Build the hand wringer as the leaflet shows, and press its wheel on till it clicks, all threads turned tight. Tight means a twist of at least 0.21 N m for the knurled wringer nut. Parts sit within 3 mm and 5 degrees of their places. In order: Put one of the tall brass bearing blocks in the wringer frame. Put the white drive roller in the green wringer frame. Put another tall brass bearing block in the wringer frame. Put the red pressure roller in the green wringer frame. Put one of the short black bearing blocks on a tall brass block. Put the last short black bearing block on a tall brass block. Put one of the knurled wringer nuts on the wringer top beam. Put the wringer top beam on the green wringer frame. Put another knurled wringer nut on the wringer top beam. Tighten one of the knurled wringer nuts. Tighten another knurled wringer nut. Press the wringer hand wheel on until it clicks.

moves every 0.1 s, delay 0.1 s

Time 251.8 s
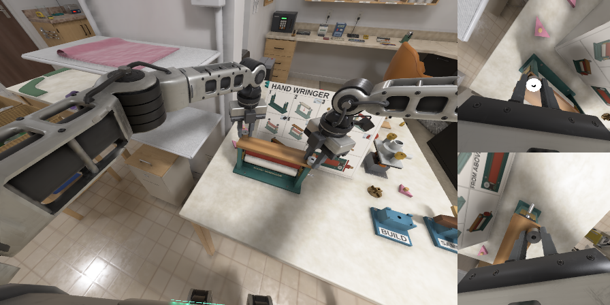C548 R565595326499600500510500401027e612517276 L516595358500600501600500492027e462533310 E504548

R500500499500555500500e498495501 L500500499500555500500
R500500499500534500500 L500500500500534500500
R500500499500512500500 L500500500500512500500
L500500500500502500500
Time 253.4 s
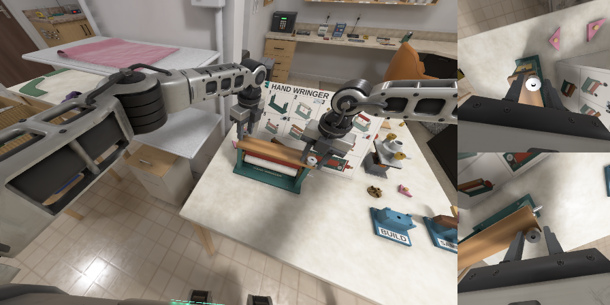C548 R565596326500600500590500457040e612519277 L516596358500600500559500581040e463534310 E504548

R500500500500441500500 L500500500500441500500e501497500
R500500500500441500500 L500500500500441500500
R500500500500442500500 L500499500500442500500
R500500500500442500500e500501500 L500501499500442500500
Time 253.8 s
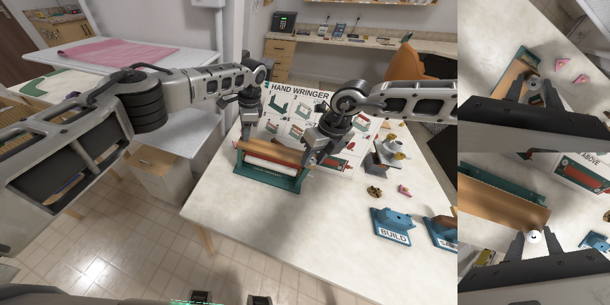C548 R565596326500600500591500541040e612520277 L516596358499600500476500597040e463534310 E504548

R500500500500441500500 L500501500500441500500
R500500500500441500500 L500500500500441500500e501498500
R500500500500442500500 L500499500500442500500
R500500500500442500500e500500500 L500499501500442500500
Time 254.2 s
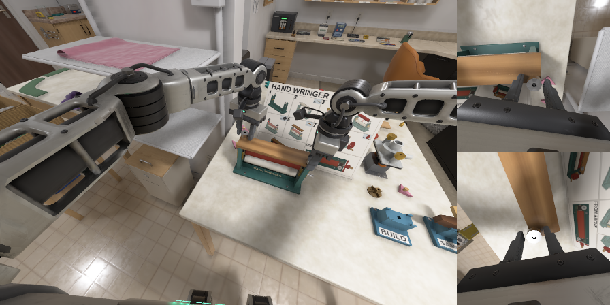C548 R565596326501600500527500596040e613520277 L516596358500600500410500544040e463533310 E504548

R500500500499441500500 L500501500500441500500
R500500500499441500500 L500501500500441500500
R500500500500442500500e500499500 L500500500500442500500e498498500
R500500500500442501500 L500499500500442500500
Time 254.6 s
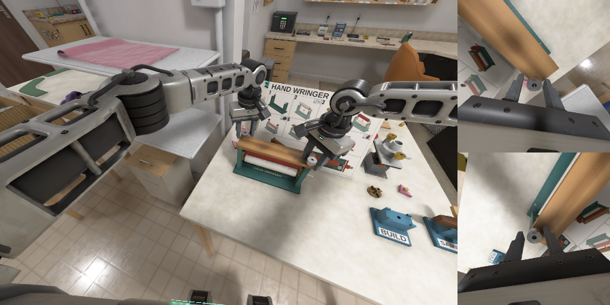C548 R565596326501600500444500583040e613520276 L516596358500600499408500460040e463533310 E504548

R500500500500441500500 L500499500501442500500
R501500500500441500500 L499501500500441500500
R500500500500446500480 L500501500500445500480e500497500
R500500501500467500500 L500500500500466500500
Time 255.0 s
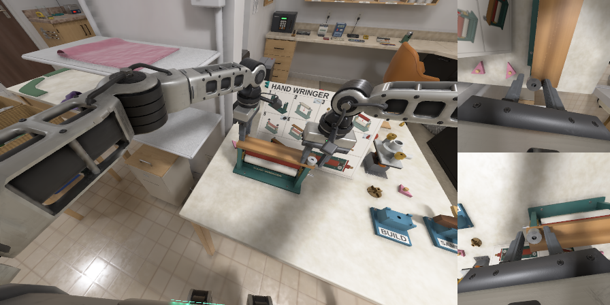C548 R565595326500600500401500512026e613521276 L516596358500600500470500405031e463533310 E504548

R500500500500492500500 L501499500500492500500
R500500500500521500500 L501499500500521500500
R500500500500544500494e499497501 L501499500500542499500
R500500500500553500500 L500499500500551500494
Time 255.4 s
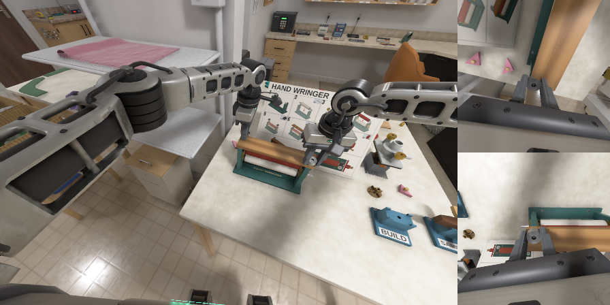C548 R565596326500600500406500534026e613521276 L516596358500600499451500413025e463533310 E504548

R500500500500554500500 L500499500500552500500
R501500500500555500500e499497500 L500499500500552500500
R501500500500555500500 L501499500500552500500
R501500500500555500500 L500499500500552500500e500498500
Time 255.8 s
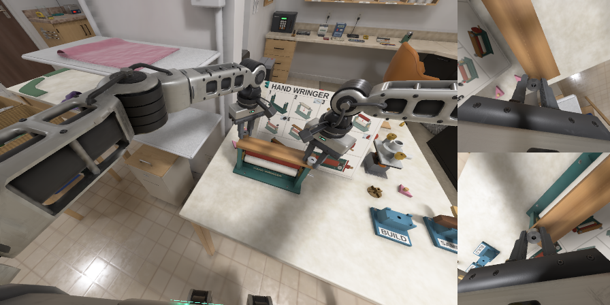C548 R565595326500600500460500592026e613520276 L516595358500600500404500472025e463533310 E504548

R501500500500555500500 L500499500500553500500
R501500499500555500500 L500499500500553500500
R501500499500555500500 L500499500500552500500
R501500499500555500500e500497500 L500499500500552500500e501498501
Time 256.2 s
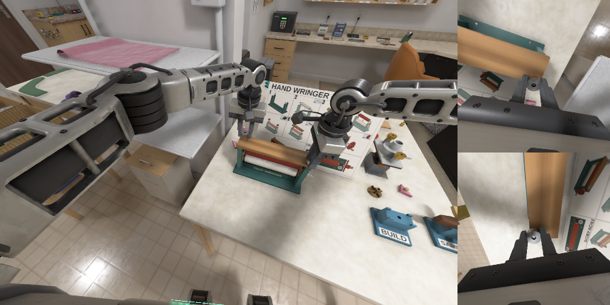C548 R565595326500600500540500592026e613520276 L516596358500600500412500548025e463534310 E504548

R501500499500555500500 L500499500500552500500
R501500499500555500500 L500499500500552500500
R501500498500555500500 L500499500500552500500
R501500498500555500500e499496500 L500499500500552500500
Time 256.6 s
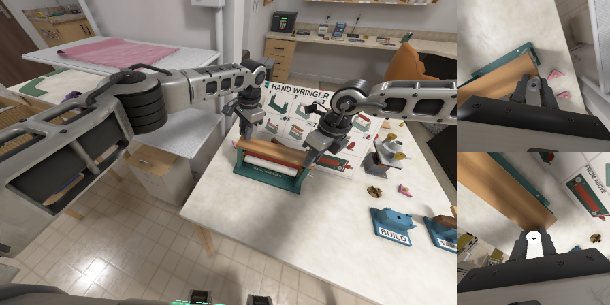C548 R565596326500600500594500534026e613520276 L516596358500600500471500596025e462534310 E504548

R500500498499555500500 L500499500500552500500e501498501
R500500498499555500500 L500499500500552500500
R500500498499551500500 L500499500500549500500
R500500498499532500500 L500499500500531500500
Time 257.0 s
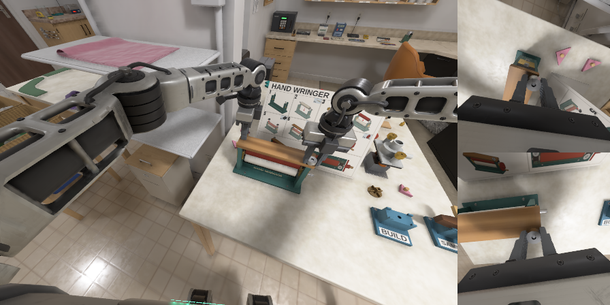C548 R565595327500600500590500456025e612518276 L516596358500600500545500589025e462533310 E504548

R500500498499512500500
L500499500500502500500
hold
R499500498499501500500 L500499500500503500500
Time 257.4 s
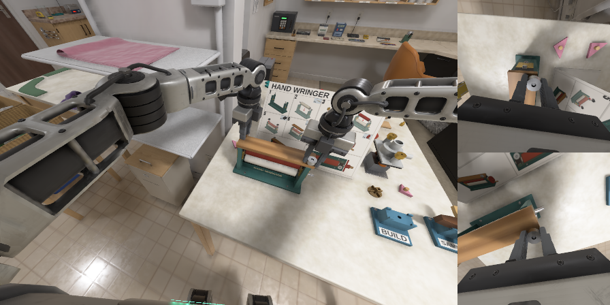C548 R565595327500600500584500447025e612518276 L516596358500600500553500585025e462534310 E504548

R499500498499510500500 L500499500500511500500
R499500498499519500500 L500499500500520500500
R499500498500523500500 L500499500500525500500
R499500498500525500500 L500499500500526500500e501497500
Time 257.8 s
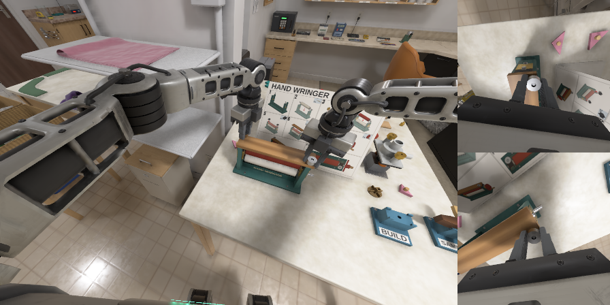C548 R565595326500600500570500428026e612518276 L516596358500600500571500570025e462534310 E504548

R499500498499525500500 L500499500500526500500
R499500499499524500500 L501499500501526500500
R500500500500498500500 L500500500500498500500
hold
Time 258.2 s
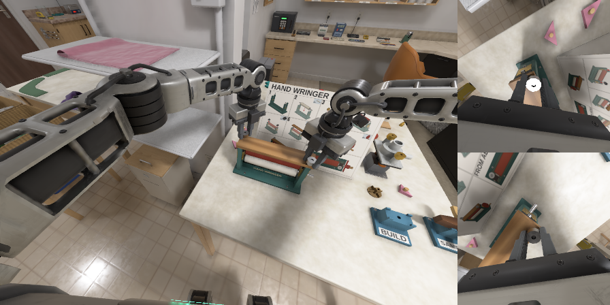C548 R565596326500600500552500415026e612519277 L516596358500600500585500553027e462534310 E504548

L500500500500494500492
L500500499
L500500499500500500504
L500500499500501500500
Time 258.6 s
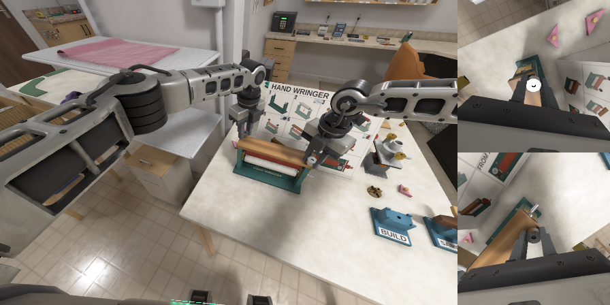C548 R565596326500600500556500417025e612519277 L516596358500600500581500558026e462534310 E504548

L500500499500509500500
L500500499500519500500
R500500500500500500500 L500500500500498500500
hold
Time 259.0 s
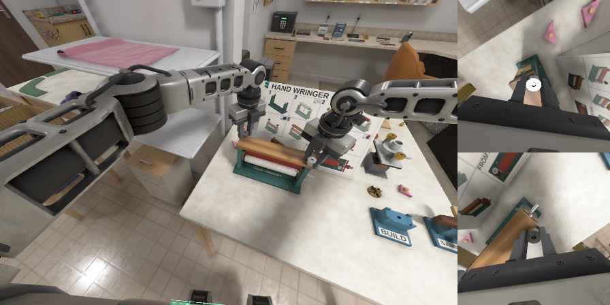C548 R565596326500600500556500417025e612519277 L516596358500600500586500552027e462534310 E504548

hold
L500500500500500500500
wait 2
R500500500500506500500 L500500500500506500500
R500500500500514500500 L500500500500514500500
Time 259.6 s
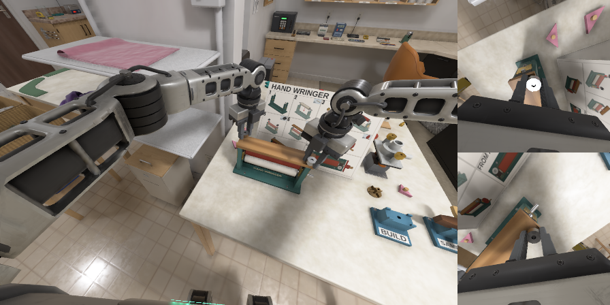C548 R565596326500600500554500416025e612519277 L516596358500600500584500554026e462534310 E504548

R500500500500513500500 L500500500500513500500
hold
hold
R500500500500502500514 L500500500500502500514
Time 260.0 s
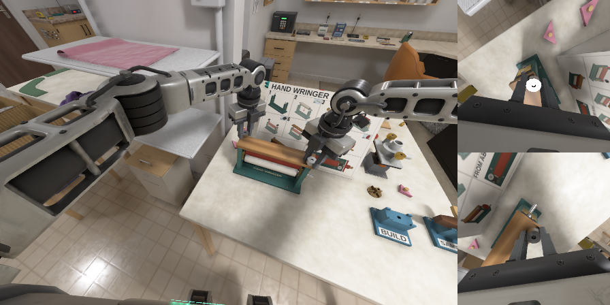C548 R565596326500600500546500411025e612519277 L516596359500600500589500545027e462535310 E504548

hold
hold
hold
R500499500
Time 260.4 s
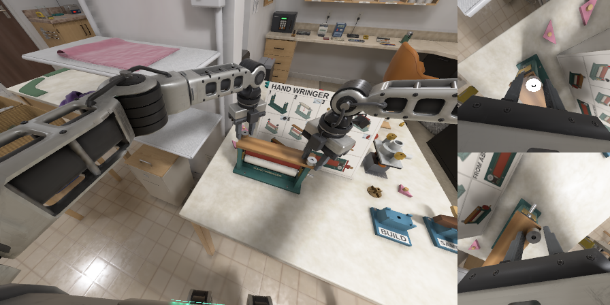C548 R565596326500600500544500410040e612519277 L516596359500600500590500544041e462535310 E504548

R500494500 L500494500
R500486500 L500486499
R500477497500495500500 L494476495
R500471493500488500500 L486470489e472481506
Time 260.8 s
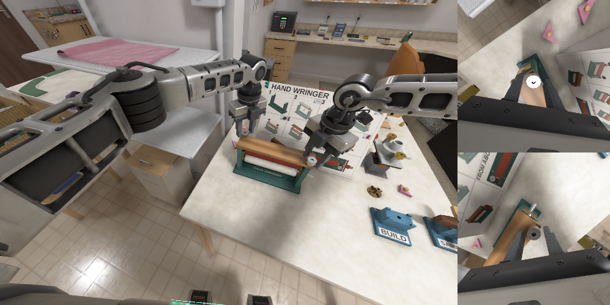C548 R565590326500600500547500412040e613517275 L515590358500600500590500543041e459532311 E504548

R499474488500479500500 L474473480
R499481485500471500500 L465480472
R500486484500465500500 L460484467
R500486483499463500500 L457484465
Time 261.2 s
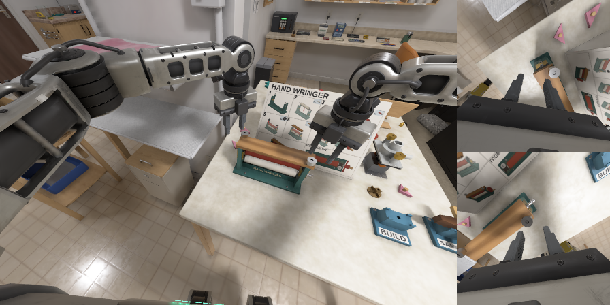C548 R565581320500600501578500437040e616514270 L501581347500600501590499543041e438526312 E504548

R500486481499462500500e507495488 L456484464e445490488
R500486481500462500500 L455484464e448489484
R500486481500462500500 L455484463
R500486481500462500500 L456484463
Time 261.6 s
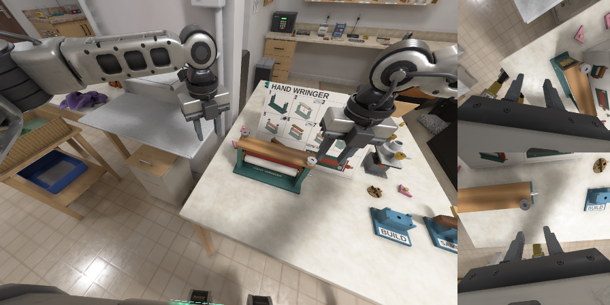C548 R565574312500600500599500489040e619513265 L482573331500600501590499543041e414522306 E504548

R500486481500462500500 L456484464
R500486481499462500500e505497489 L456484464
R500486482499462500500e504496490 L456484464
R499486482500462500500e505498489 L456484464
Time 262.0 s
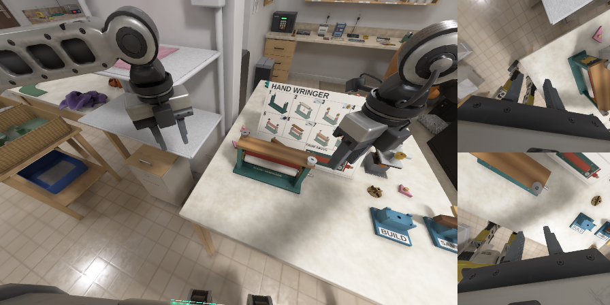C548 R564568304500600500589500545040e622512260 L463566316500600501590499543041e395520293 E504548

R500486481500462500500e505500489 L459485467
R500486481500462500500e504499489 L463486470
R500487483500464500500 L472489477
R500489484499468499500 L482493485
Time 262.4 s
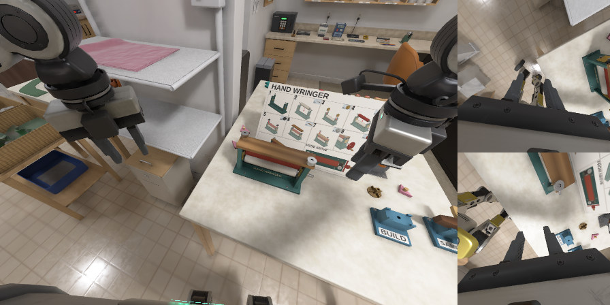C548 R564562296500600501552500586040e624512255 L447561303500600501590499544041e382520277 E504548

R500492488499476500500 L490497493
R500495493500484500500
R500497497500491500500
hold
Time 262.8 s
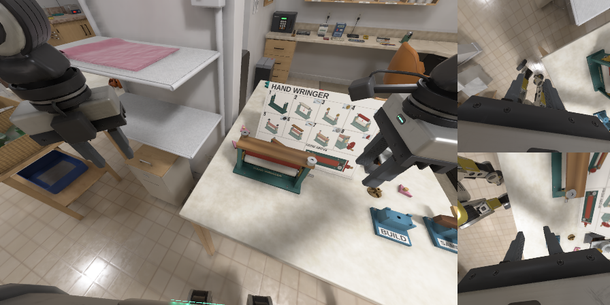C548 R564560292500600500527500596040e624513253 L445560301500600501590500543041e380521274 E504548

L500500500
R500500500
hold
B499500498
B496500492
B493500483
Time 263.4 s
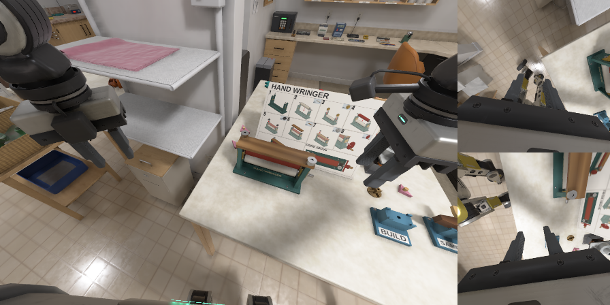C548 R564560292500600500527500596040e625513252 L445560301500600500590500543041e380521274 E504548

B489500474
R501500499 B485500466
L501500500 B482501458
B479501451
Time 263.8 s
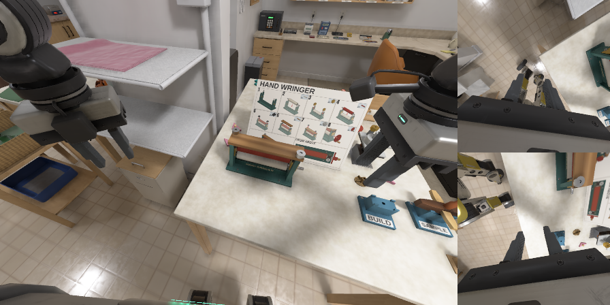C548 R564560292500600500527500596040e625513249 L445560301500600500590500543041e381521275 E504548

B476501444
B473502438
R501500499 B471502433
B470502428
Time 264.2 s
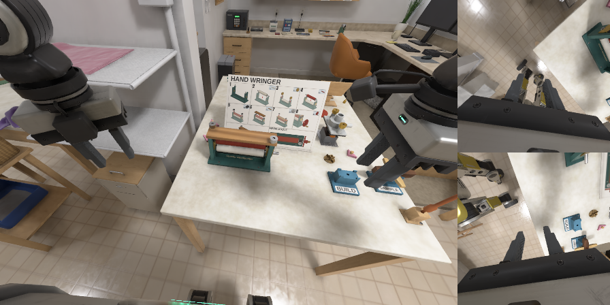C548 R564560292500600500527500596040e625513248 L445560301500600500590500543041e381521275 E504548

B468502424
B466503421
L500499500 B465503419
B465503418
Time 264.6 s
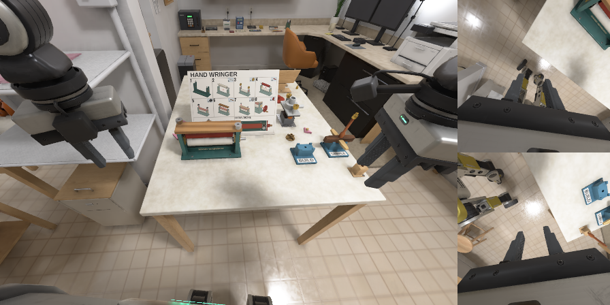C548 R564560292500600500527500596040e625513247 L445560301500600500590500543041e381521276 E504548

B465502418
R500500500500501500500 B465502418
B466503419
B467503422
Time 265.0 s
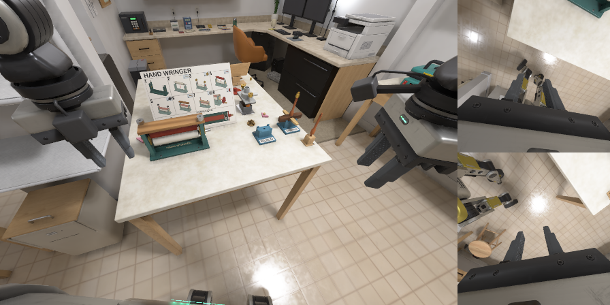C548 R565560292500600500528500596040e625513247 L445560301500600500590500543041e381521276 E504548

B468502425
B469502429
B471502434
B474501440
